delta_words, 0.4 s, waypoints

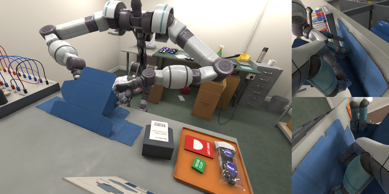R -312 468 633, -15 84 -53, 92 -7 -38, 80, tips 21 8 153, 30 108 155, 6 108 154. L -135 410 604, -34 35 -87, 93 0 -36, 0, tips 21 -35 152, 29 -53 151, 6 -58 153. Base. Camera 491, 5 51 86, 100 -9 0

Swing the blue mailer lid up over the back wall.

R left 3 down 12 near 1 tipaway 1 cw 1 open 8t509494500i502503500m500500500 L left 2 up 6 near 7 tipaway 3 ccw 1 tipright 1 close 1t502492498i500503499m500502500 B500500500
